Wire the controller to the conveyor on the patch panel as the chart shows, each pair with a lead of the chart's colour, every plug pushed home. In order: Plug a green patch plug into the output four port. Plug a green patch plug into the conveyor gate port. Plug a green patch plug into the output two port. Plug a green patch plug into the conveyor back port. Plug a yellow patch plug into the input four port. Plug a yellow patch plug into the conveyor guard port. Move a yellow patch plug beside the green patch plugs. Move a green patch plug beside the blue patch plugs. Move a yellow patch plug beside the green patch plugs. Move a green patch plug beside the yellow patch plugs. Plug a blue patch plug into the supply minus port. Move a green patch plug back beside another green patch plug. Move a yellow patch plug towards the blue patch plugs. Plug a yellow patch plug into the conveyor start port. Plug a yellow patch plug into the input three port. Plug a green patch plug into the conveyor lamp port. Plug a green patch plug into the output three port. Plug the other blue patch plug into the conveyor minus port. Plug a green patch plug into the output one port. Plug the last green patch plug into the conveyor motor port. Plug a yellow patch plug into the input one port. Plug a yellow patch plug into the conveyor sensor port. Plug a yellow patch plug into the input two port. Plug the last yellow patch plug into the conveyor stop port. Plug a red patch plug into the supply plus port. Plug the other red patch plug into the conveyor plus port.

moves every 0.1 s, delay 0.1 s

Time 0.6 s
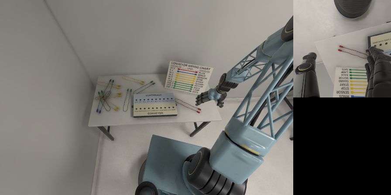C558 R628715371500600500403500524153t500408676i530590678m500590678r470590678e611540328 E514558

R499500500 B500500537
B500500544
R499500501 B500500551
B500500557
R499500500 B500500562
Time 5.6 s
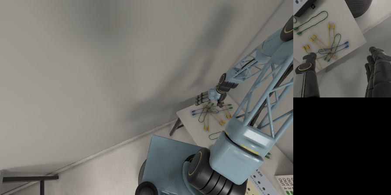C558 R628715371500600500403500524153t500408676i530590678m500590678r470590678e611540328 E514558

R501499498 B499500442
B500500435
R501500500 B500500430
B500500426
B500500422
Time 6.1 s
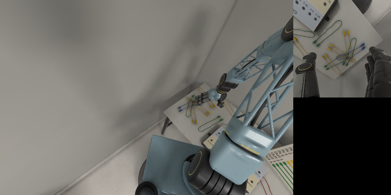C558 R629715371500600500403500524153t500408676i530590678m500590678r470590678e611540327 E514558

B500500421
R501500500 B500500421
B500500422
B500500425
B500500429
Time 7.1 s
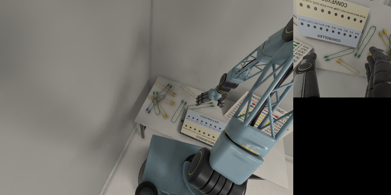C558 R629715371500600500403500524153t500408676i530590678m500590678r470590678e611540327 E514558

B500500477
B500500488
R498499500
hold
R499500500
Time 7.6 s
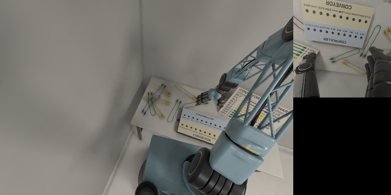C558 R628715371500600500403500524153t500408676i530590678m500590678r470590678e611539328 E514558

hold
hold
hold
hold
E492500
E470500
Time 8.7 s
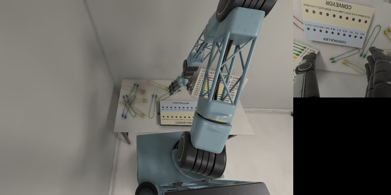C558 R550715413500600500403500476153t500408676i530590678m500590678r470590678e555540366 E487558

E389499
E422499
hold
hold
hold
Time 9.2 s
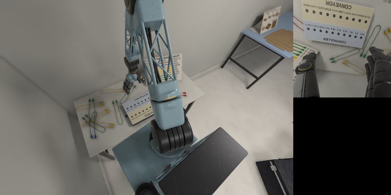C558 R475715416500600500420500440153t500408676i530590678m500590678r470590678e498540376 E463558

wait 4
Ri500502499r500502499
Ri500511495r500511495
Ri500517491r500517491
Ri500523487r500523487
Ri500521487r500521487
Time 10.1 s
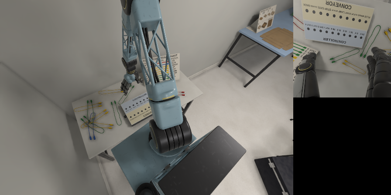C558 R474715416500600500421500439153t500408676i530602672m500590678r470602672e497540376 E463558

Ri500518487r500518487
Ri500511491r500511491
hold
hold
R507494491498501499500t500504500m500497500
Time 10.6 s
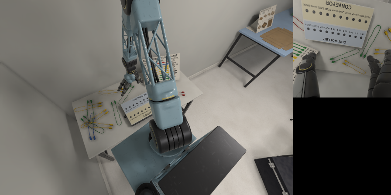C558 R474715416500600500421500439153t500407676i530624657m500590678r470624657e497540376 E463558

R516487480497502497500t500507500m500493500
R527478468495503496500t500510500m500490500
R533472459493504495500t500510500m500490500
R537470455491505495500t500510499m500490499
R537471456491505494500t500508499m500490499
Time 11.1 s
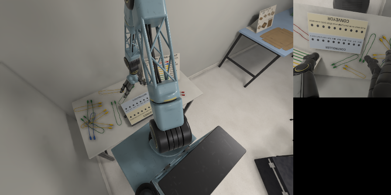C558 R486705402505600493418500443136t500419676i530624657m500578679r470624657e504528365 E463558

R530476464492504495500t500507500m500496500
R521482474494503496500t500506500m500496500
R512491486t500498501i500500501m500494501r500500501
Rt500505502i500495504m500480501r500495504
R500500500t500499500i500499500m500499500r500499500
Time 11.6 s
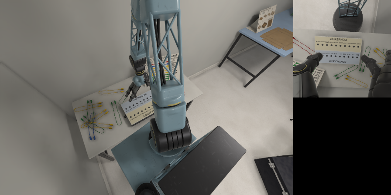C558 R497696387511598483415500448119t500425677i530625657m500568678r470625657e508522358 E463558

Rt500503499
Rt500502498i500503497r500503497
Rt500502499i500506495r500506495
hold
R500503500i500504497r500504497e497504500
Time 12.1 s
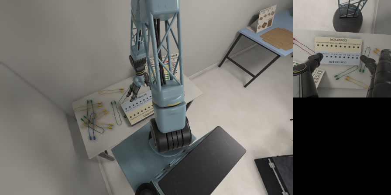C558 R497696388511598483415500448116t500429676i530620661m500568678r470620661e508522358 E463558

R500509500i500503497r500503497e497509500
R500516500e499516500
R500521500e500521501
R500526500e499525504
R500526500e499525504
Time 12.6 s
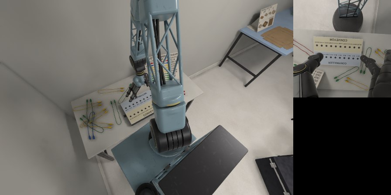C558 R497697388511598483415500448116t500429676i530624657m500568678r470624657e507524359 E463558

R500523500e499523502
R500519499e500520499
R500519499e500520499
R500521500e500521500
R500520500e500521500
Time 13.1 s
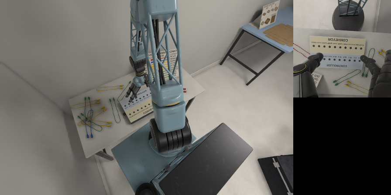C558 R497698388511598483415500448116t500429676i530624657m500568678r470624657e507524359 E463558

R500520500e500521500
R501520500e500521500
R500521500e500521500
R500520500e500521500
R500520499e500521500
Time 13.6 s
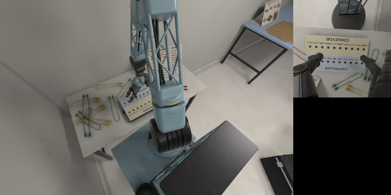C558 R497698388511598483415500448116t500429676i530624657m500568678r470624657e507524359 E463558

R500519500e500520499
R500519500e501520499
R500516500e502518497
R500510500e502513495
R500504500e501506497
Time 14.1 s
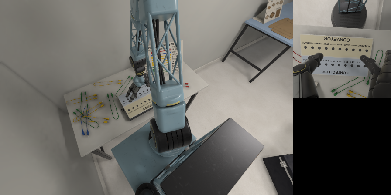C558 R497697387511598483415500448116t500429676i530624657m500568678r470624657e508523358 E463558

Re500502500
hold
hold
R500500500
R499500503500501500500t500503500m500498500
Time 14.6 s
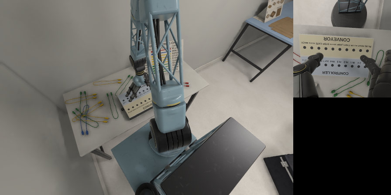C558 R497696387511598483415500448116t500429676i530624657m500568678r470624657e508522358 E463558

R494500513501503501500t500506500m500495500
R488500525503507503500t500509500m500491500
R482501538506512504500t500511500m500489500
R478501545509517505500m500488500
R476501548511519506500t500506500m500488500
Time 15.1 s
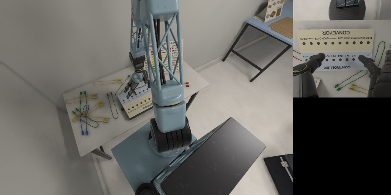C558 R491696400505599487409499459097t500438676i530625657m500558678r470625657e508525362 E463558

R477500547512520506500t500505500m500489498
R478500546513520505500t500506500m500489493
R477501546513520504500t500508500m500489488
R476501546514520503500t500509499m500489484
R477500546514520502500t500509495m500490488
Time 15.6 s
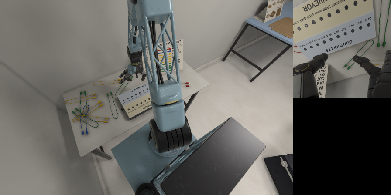C558 R479697424496600508400496494070t500446676i530625657m500540669r470625657e500528364 E463558

R477500546514521501500t500510490m500490494e458512498
R477504546514521500500t500511485m500490498e453517499
R478514545514520499500t500511486m500495500e446527502
R480525541512517498500t500510491m500495500e440537505
R483538533510514498500t500507496m500495500e439545508
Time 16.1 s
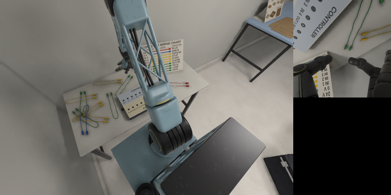C558 R468700449502595531405493529040t500464660i530625657m500527660r470625657e477540366 E463558

R487547525508510498500t500506499m500496500
R492555516505505498500t500505500
R496556509503502499500t500505501
R499548503t500501501
R501534500502500500500t500503499i500498502m500496498r500498502
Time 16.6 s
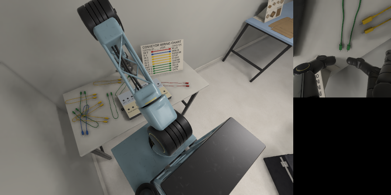C558 R463726459509592537409492541028t500472658i530625657m500523660r470625657e458564374 E463558

R501517499t500501500i500501500m500499500r500501500
R500506499
Rt500503499i500498502m500496499r500498502
Rt500502500i500499500m500501500r500499500
Rt500502500
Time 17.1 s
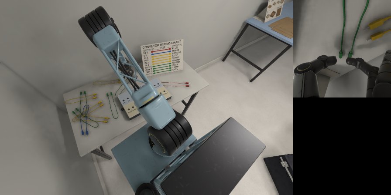C558 R463732459509592539409491541023t500474657i530624658m500519659r470624658e456568375 E463558

Ri500502498m500503501r500502498
R501501500501500499500i500503497r500503497
R502503502505501498500t500501500i500503497r500503497
R502506503509502496500i500505496r500505496
R503507504512503494500
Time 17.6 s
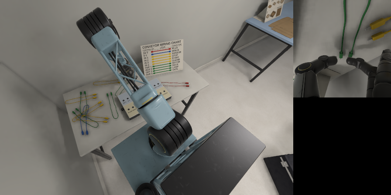C558 R463733459510590542409491541024t500475658i530620662m500522660r470620662e448572371 E463558

R504507505513503493500i500505496r500505496
R504507505514503493500i500504496r500504496
R504506505514503494500i500502498r500502498e450549460
R503506505513502494500
R503506503509501495500
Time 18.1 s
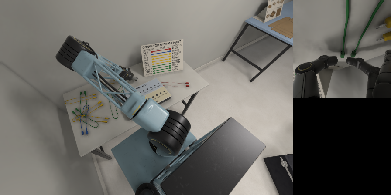C558 R466736462521577560411491544023t500476658i530625657m500522660r470625657e424593353 E463558

R502507501
R506505498
R510503496501501500500
R514502493500505500500
R517500491500510500500
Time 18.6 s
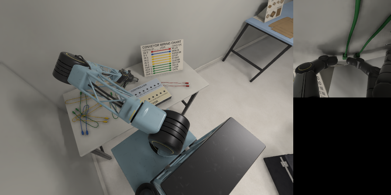C558 R468739462525573564411491545023t500476658i530625657m500522660r470625657e420600350 E463558

R510501495500509500500
R498502501
R494503504
R497504502t500501500m500499500
R500505500t500504500m500496500
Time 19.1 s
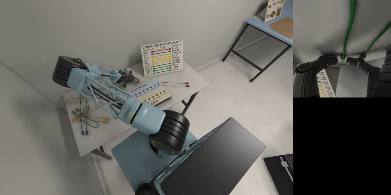C558 R471740461530573561416491553023t500476658i530625656m500522660r470625657e419603348 E463558

R500505500t500505500m500495500
R499505500m500495500
Rt500503501m500495500
Rt500502501m500495500
Rt500502501m500495500
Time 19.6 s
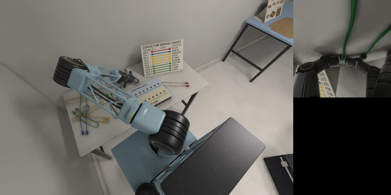C558 R471740461530573561416490553013t500480657i530626655m500516660r470625657e419603348 E463558

Rt500503501m500499500
Rt500502499i500497503m500494497r500498502
Rt500507496i500493506m500486491r500493506
Rt500512493m500478486
Ri500492507r500493506
Rt500513493m500479487r500492506
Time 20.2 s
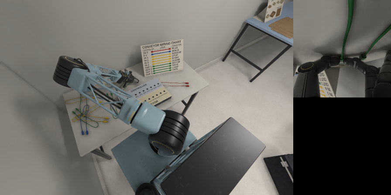C558 R470740461529573561416489553007t500482656i530625657m500512659r470619662e419602349 E463558

R500503500i500493506m500479488r500492506
R500493500r500492506
R500479500i500493506r500492505
R503459498i500492506m500479487
R506443495t500511495i500492506m500482490
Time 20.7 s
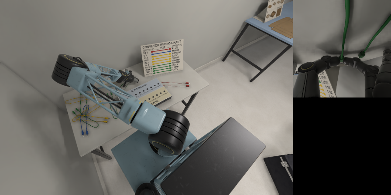C558 R471735460530573561416490553007t500482657i530618662m500512659r470607670e420595346 E463558

R518443488t500508497i500492506m500487494r500494503
R531452480t500509496i500492505m500485492r500494503
R539471472496502501500t500510495i500492505m500483490r500494503
R539488468492505504500t500512493i500492505m500480488r500495502
R530499475488507507500t500513492i500492505m500479486r500496502
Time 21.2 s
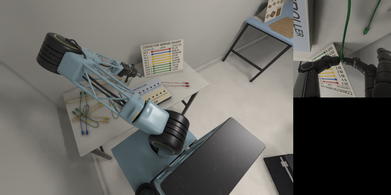C558 R484712451530575558416491554007t500482657i530606670m500512660r470599674e431568347 E463558

R518501486487507508500i500493504r500496502
R511500493486508509500i500496502
R509500495486508509500
R509499496487508510500i500498500
R509500496487508511500e559477529
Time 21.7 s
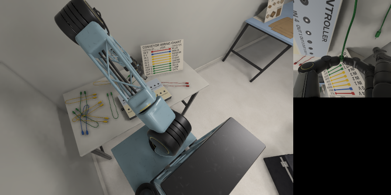C558 R492712443525590537425494566006t500482657i530599675m500512660r470595676e458550362 E463558

R509499496488508512500i500497501e557482527
R510500496488508512500e556486525
R511499497488509513500e555490524
R512500497488509514500e553494522
R514500496488510515500e553497522
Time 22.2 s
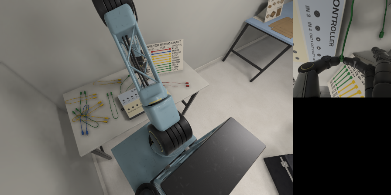C558 R497712440510598514437495578006t500482657i530596676m500512660r470595676e483544374 E463558

R517500496487511516500e552500522
R521500496487512518500e552504522
R524501496487513521500e551509523
R527502496488514523500e549515523
R529502498489514524500e546520524
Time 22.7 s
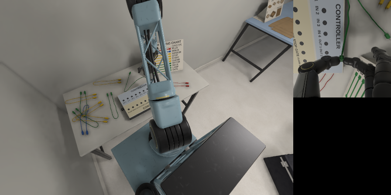C558 R507713437481598493456498590006t500482657i530596676m500512660r470595676e507547384 E463558

R528502498490514524500e548523523
R527502499491513523500
R527504499493513523500
R529505500494513524500
R530507499495512522500
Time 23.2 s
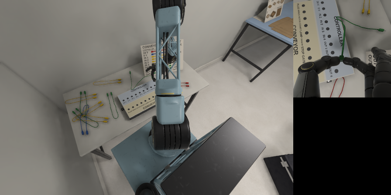C558 R520713436443581488478499598006t500482657i530596676m500512660r470595676e534558394 E463558

R526512500497508516500
R519514500498505509500
R509510500499502504500t500511494i500498501m500482490r500499500
Rt500508496i500496502m500487493r500497501
Rt500505497m500491495
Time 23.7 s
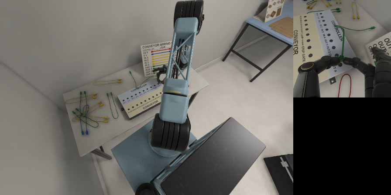C558 R529718436427568491488501599007t500482657i530595676m500512660r470594677e549568397 E463558

Ri500499500m500491495r500499500
Rr500501500
Rt500506497i500502499
R501500499
R502502499
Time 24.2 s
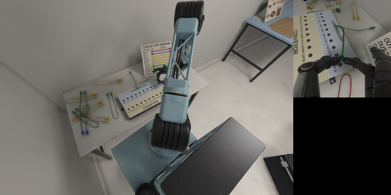C558 R529718436427568491488500599007t500482657i530594677m500512660r470594677e549568397 E463558

R503504500
R503505500
R503505500
R503505499
R503505499
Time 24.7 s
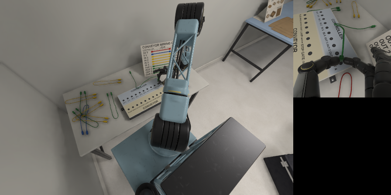C558 R531721435427568491488501599007t500482657i530594676m500512660r470594677e550570398 E463558

R502505500e499505503
R501505500e498505503
R500505500
R500504500
R500503500
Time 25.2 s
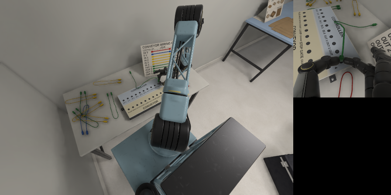C558 R532723435427568491488501599007t500482657i530594676m500512660r470594677e550573399 E463558

R500503500
R500503500
R500502500
R500502500
R500503500
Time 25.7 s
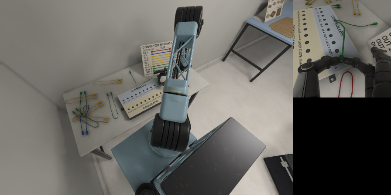C558 R532725436427568491488501599007t500482657i530594676m500512660r470594677e551574400 E463558

R500503499
R499503499
R499503499
R499504499t500507496m500488494r500501499
R499504499t500509495m500486492
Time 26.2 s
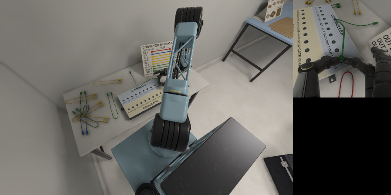C558 R532726435427568491488500599007t500482657i530594676m500512660r470594677e551575400 E463558

R499504499t500510495m500484491
Rt500511494m500482490
Rt500513493m500480488
Rm500479488
R499502499
hold
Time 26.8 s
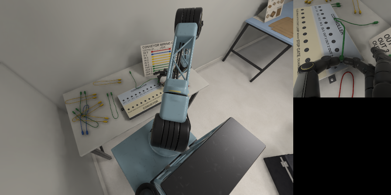C558 R531727435427568491488500599007t500483656i530594676m500512659r470595676e551575401 E463558

R499504500
R499506499
R499509499
R499511499
R499511500
R499512500m500478487
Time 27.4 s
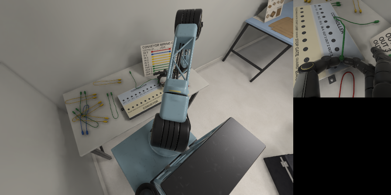C558 R531729436427568491488500599007t500483656i530594676m500512659r470595676e552577402 E463558

R499511500
hold
hold
R498504500t500508497m500486493
R498500500t500501499m500497499
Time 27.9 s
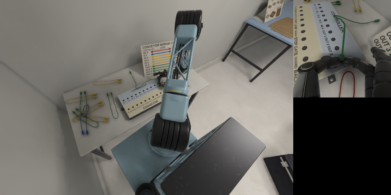C558 R532730436427568491488500599007t500482656i530594676m500512659r470595676e552578402 E463558

R498500499t500499500m500500501
R498500499m500501500
Rt500499500m500501500
Rt500499500
Rt500495500m500504499
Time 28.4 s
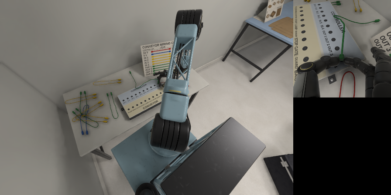C558 R531730435427568491488501599010t500481656i530594676m500514660r470595676e552578401 E463558

Rt500494500m500504499
Rm500504500
R501498500t500499501i500513494m500503501r500512494
R506488501t500498501i500517491m500504501r500517491
R511475502500499500500t500499501i500517490m500504501r500517490e497482493
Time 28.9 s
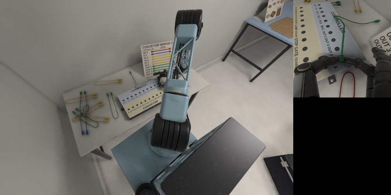C558 R532728435427568491488501599020t500476657i530604672m500519659r470604672e552576400 E463558

R513460505501495497500t500500501i500515490r500516489e488470489
R510453507502489493500i500514489r500514489e478464487
R501459509504483489500i500511491e466466488
R494472509505479486500r500506495
R487482510506476485500
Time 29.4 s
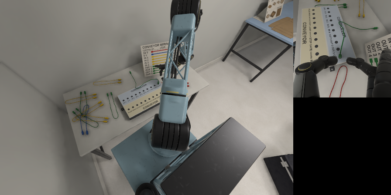C558 R535709439441578481468498595023t500475658i530620661m500522660r470623658e539560395 E463558

R485486510507475485500r500502499
R482489509509476486500i500505496
R480492510510476487500
R477494510511476487500i500505496
R475497511513476488500i500502498
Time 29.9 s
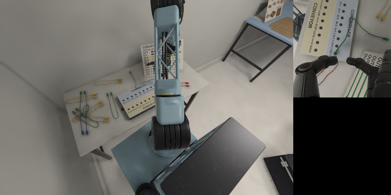C558 R527704444470593477431496572023t500476658i530624657m500522660r470625657e519552390 E463558

R474498511514476490500e462485485
R475499510515476491500
R475499511515476492500i500502498
R475499511516476493500i500503497
R475500511517477495500
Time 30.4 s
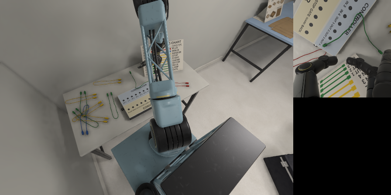C558 R514703450491599494406494535023t500476658i530622659m500522660r470625657e504545382 E463558

R475500510517477497500
R476500510518476498500
R476500511518477500500
R475500511517477502500
R473499513516478503500e538497503
